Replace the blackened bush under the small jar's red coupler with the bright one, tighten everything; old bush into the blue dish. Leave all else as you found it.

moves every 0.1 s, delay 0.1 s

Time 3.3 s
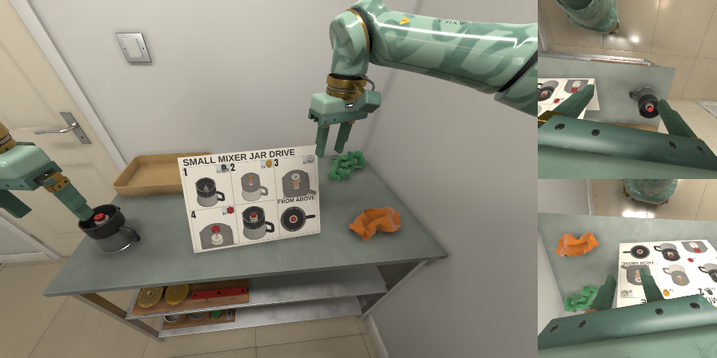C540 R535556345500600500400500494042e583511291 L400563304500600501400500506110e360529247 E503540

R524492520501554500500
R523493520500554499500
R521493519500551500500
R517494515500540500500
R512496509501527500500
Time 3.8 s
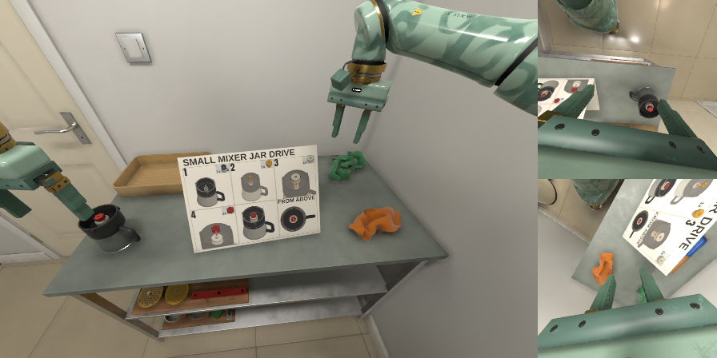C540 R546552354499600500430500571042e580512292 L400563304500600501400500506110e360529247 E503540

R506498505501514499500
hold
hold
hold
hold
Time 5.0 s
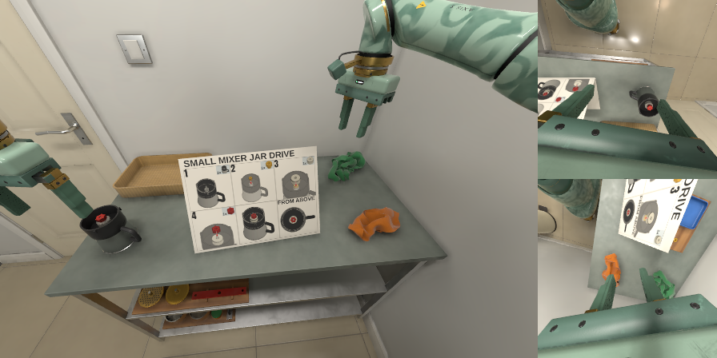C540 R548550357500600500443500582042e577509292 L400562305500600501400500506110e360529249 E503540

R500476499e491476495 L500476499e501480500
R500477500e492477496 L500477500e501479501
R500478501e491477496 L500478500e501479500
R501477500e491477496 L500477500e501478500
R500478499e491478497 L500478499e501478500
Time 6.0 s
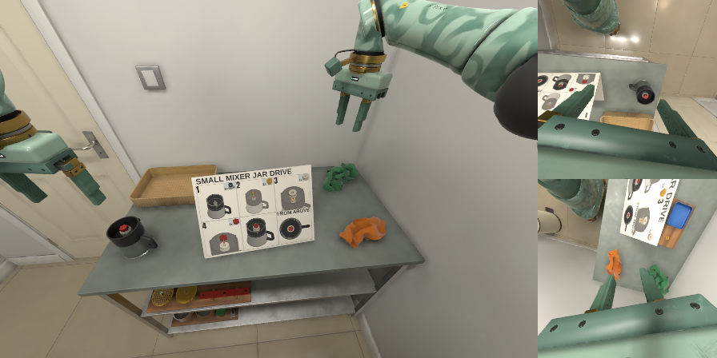C540 R549552365500600500443500582042e569511297 L400564313500600501400500506110e361532256 E503540

L501500500500500500500
hold
L500499499
hold
B501504502
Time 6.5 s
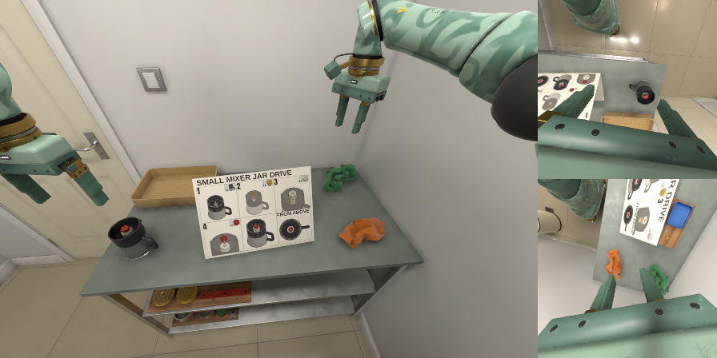C540 R548552365500600500443500582042e569511297 L400564313500600501400500506110e361532256 E503540

B504512505
B507521509
R496499501 B510529513
B512538516
B514546519
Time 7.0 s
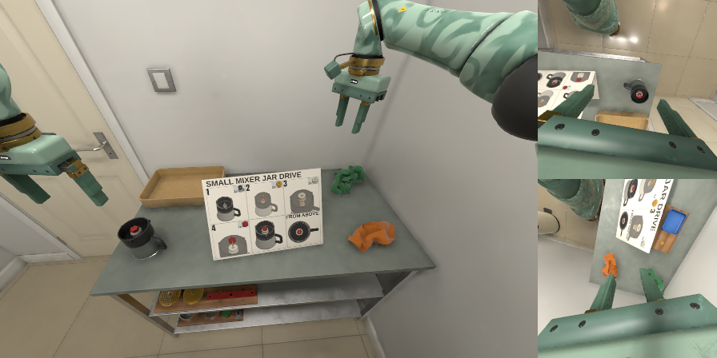C540 R548552365500600500443500582042e568511297 L400564313499600501400499506110e361532256 E503540

B516552522
B518558525
B519562527
B520565528
B521567528
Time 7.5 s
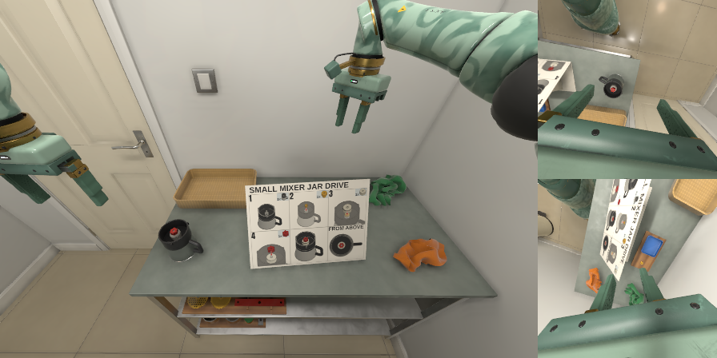C540 R549552365500600500443500582042e565511298 L400564313500600501400500506110e358532256 E503540

B521568529
B520566529
B520564527
B519560525
B517555523
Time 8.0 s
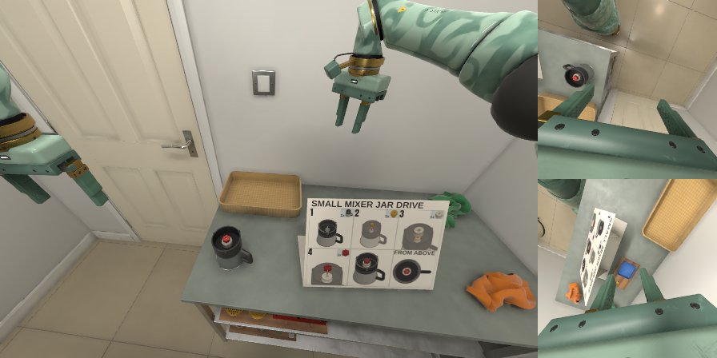C540 R549552365500600500443500582042e566511298 L400564313500600501400500506110e358532256 E503540

B515549521
B513542518
B511534515
B509525511
B506516507
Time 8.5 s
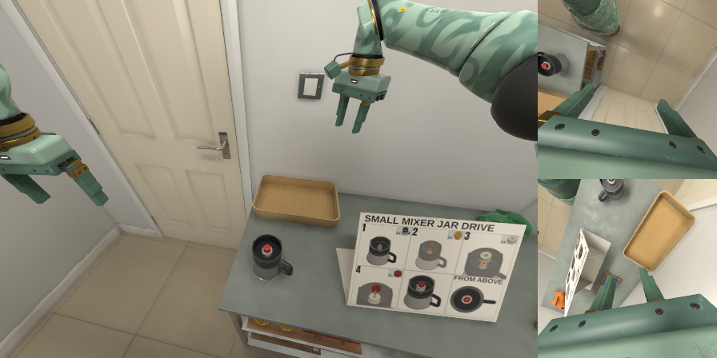C540 R549552365501600500443500582042e568511297 L400564313500600501400500506110e361532256 E503540

hold
hold
hold
R496509495500501500500 L509507499497495496500
R488519491500502500500 L517518500493490492500
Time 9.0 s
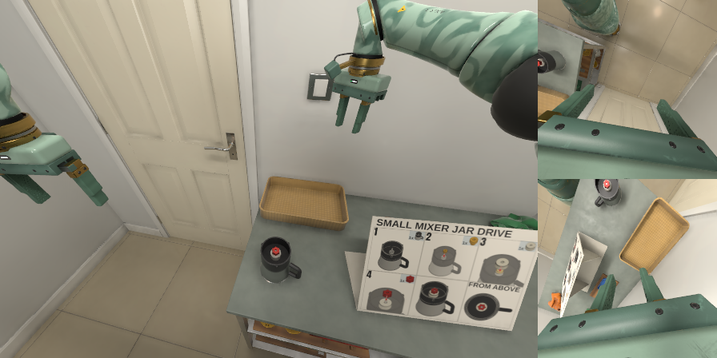C540 R548553365500600500444500583042e570511297 L401565313502600499400502503110e361532257 E503540

R483530486500504500500 L526526499490485489500
R481537482500505500500 L532528499489483487500
R479542480500505500500 L535530498488481485500
R478541480500505501500 L534531499488481484500
R476541479500505501500 L534531500488481484500
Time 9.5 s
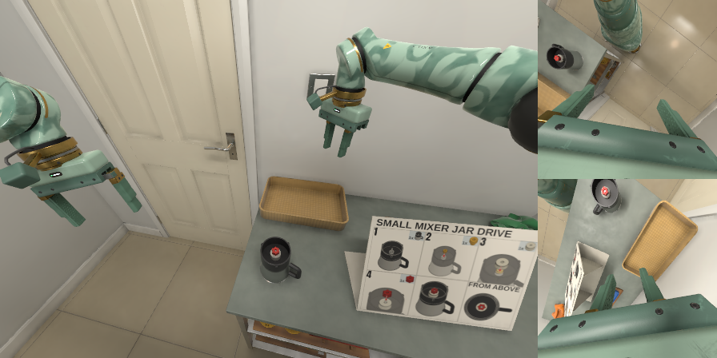C540 R538573356501600500451500587042e580519297 L417580312528595483407522471110e363536261 E503540

R477541479500505501500 L534530501488480485500
R478542480500505501500 L535529501488480485500
R478542480500506501500 L534529501488481485500
R478542480500506500500 L533529502488481484500
R477542480500505500500 L533529502488480484500
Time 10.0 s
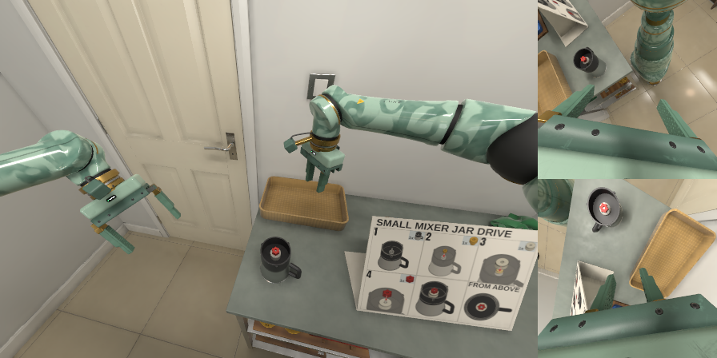C540 R526595345500600500460500592042e581531298 L435596313558579478431533436110e364543265 E503540

R477540479500505500500 L533529503488480485500
R477538479500505501500 L534529503488480485500
R477536479500505501500 L534529503488480485500
R477534479500504500500 L533529504488480485500
R477530479500504500500 L532528504488480485500
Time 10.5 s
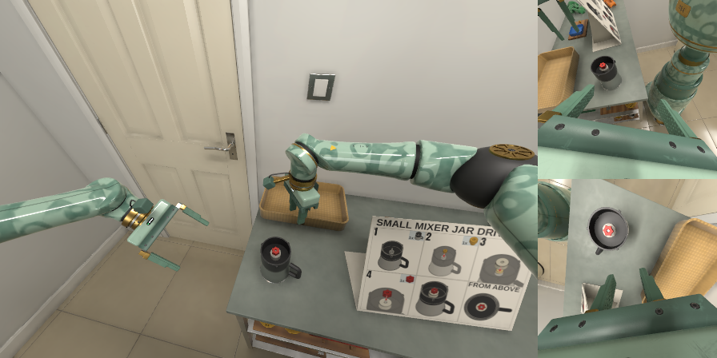C540 R515613336500600500467500595042e575544300 L451610314580558486463530412110e367553268 E503540

R477528479500504500500 L531528505488480485500e510534501
R478524480500504501500 L531528505488480485500e512542496
R480521482500503501500 L531529505488480485500e515548491
R486515487500502500500 L530530506488480485500e519554484
R491509492500502500500 L529531507489481485500e524557478
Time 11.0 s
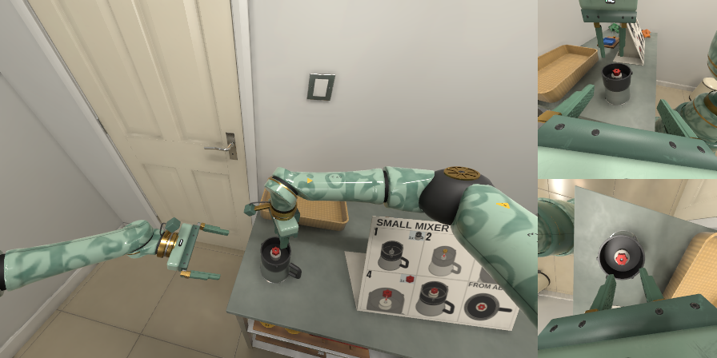C540 R503626326500600500474500596042e569552301 L468626317594533506502513401110e375575266 E503540

R496504496 L526532506492485489500e528553478
R499501498 L524532505494489493500e531546482
L522532505497494496500e532538488
L519529504e530530493
L513522503e523520495
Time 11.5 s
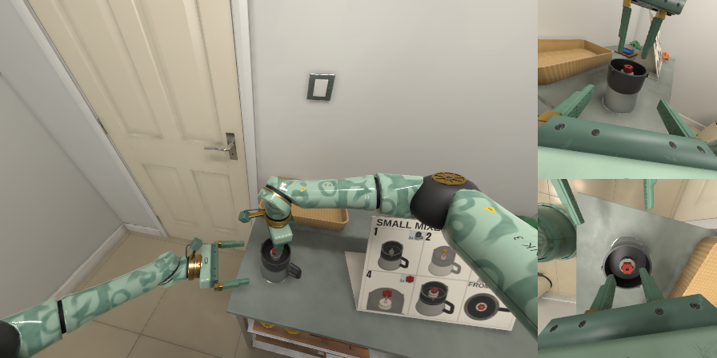C540 R502628324500600500475500597042e568553301 L480643320596521521522500402110e390597258 E503540

L508514502e515512497
L504506501
L501502500
hold
hold
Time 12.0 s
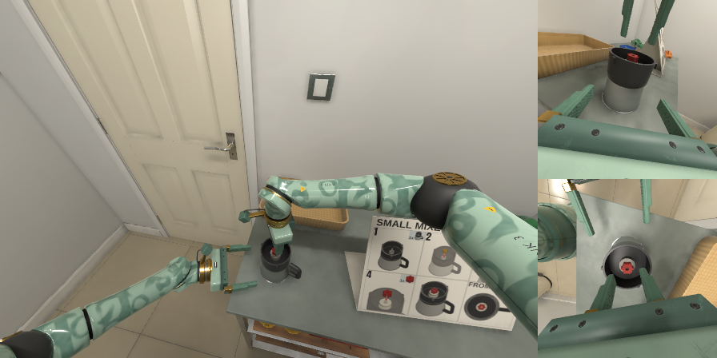C540 R502628324500600500475500597042e568553301 L483648320595521521522500402110e394601257 E503540

hold
hold
hold
L499499500
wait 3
L508502503e509505500
L516504506e517510501
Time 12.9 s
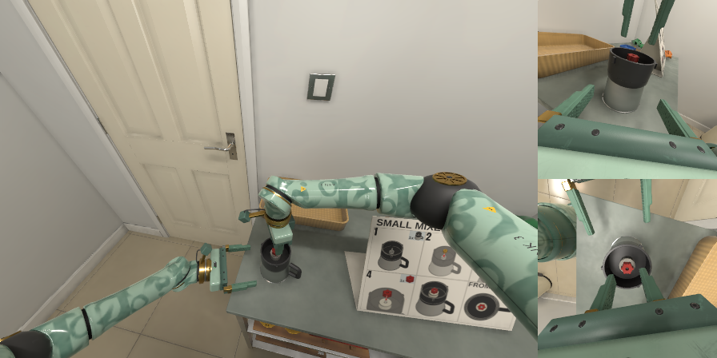C540 R502628324500600500475500597042e568553301 L483648320595521521522500402110e395601257 E503540

L523506506e523513502
L526506506e524512503
L527506507e526511503
L527505507e527510504
L526505506
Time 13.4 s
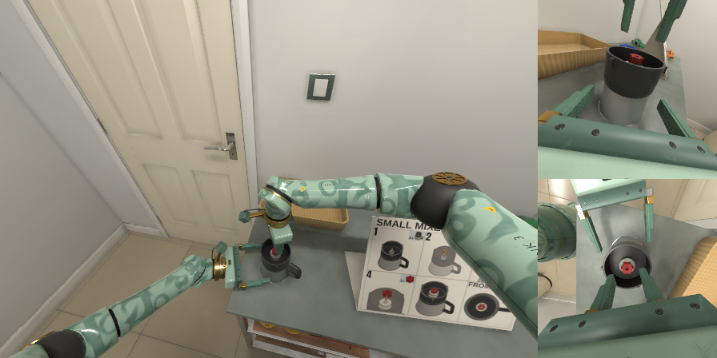C540 R502628324500600500475500597042e568553301 L497651324596521521522500402110e409607259 E503540

L525505505
L518504504
L511502503
L505501501
hold
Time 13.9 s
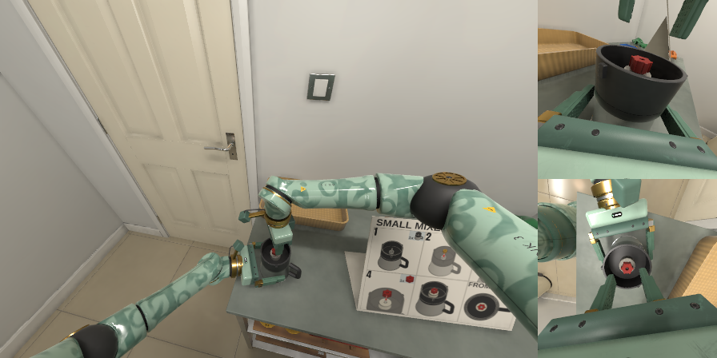C540 R502628324500600500475500597042e568553301 L505653326596521521522500402110e416609261 E503540

hold
L500500500501500500460
L500500500501500500460
L500499499500500500460
L500499499500500500490
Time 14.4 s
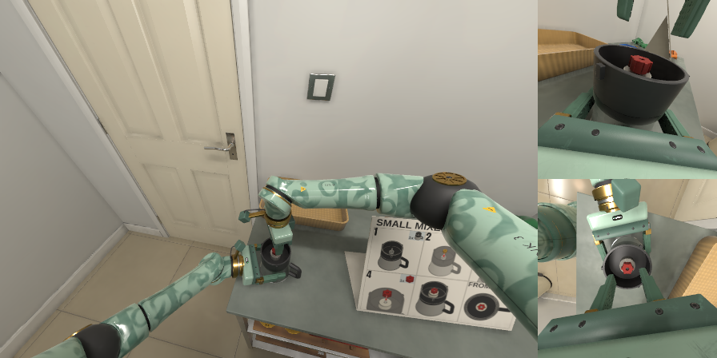C540 R502628324500600500475500597042e568553301 L506653326595521521522500402094e416609261 E503540

L500499499500500500490
L500499500500500500490
hold
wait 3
R500507500500487500493
R500515499500475500500
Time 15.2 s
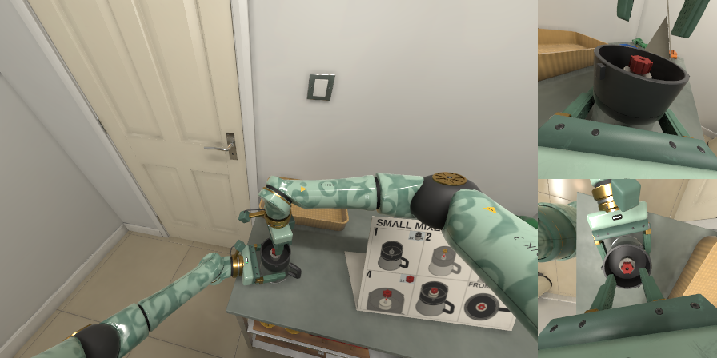C540 R502628324500600500473500596042e568554301 L506653326595521521522500402094e416609261 E503540

R500519499500478500500
R499518499500488500500
R500514499500495500500
R500509499
R500504500501500500500
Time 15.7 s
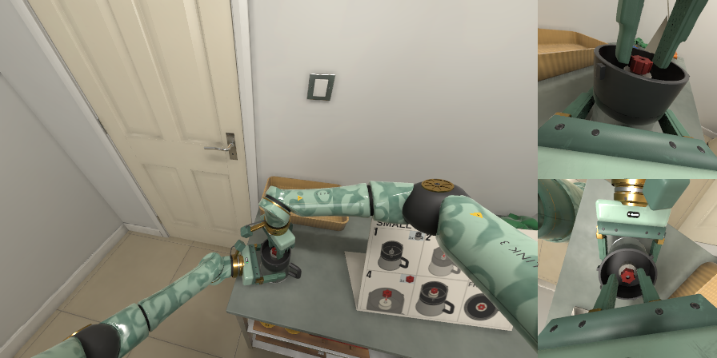C540 R502637324500600500448500586035e566557300 L506653326595521521522500402094e416609261 E503540

hold
hold
hold
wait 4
R499499499500500500465
hold
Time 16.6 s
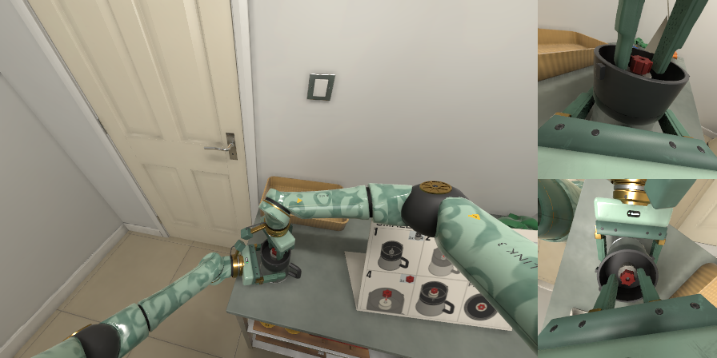C540 R501638324500600500449500586023e566558300 L506653326595521521522500402094e416609261 E503540

hold
hold
R500499499500488500500
R500499499500467500500
R500499499500450499500
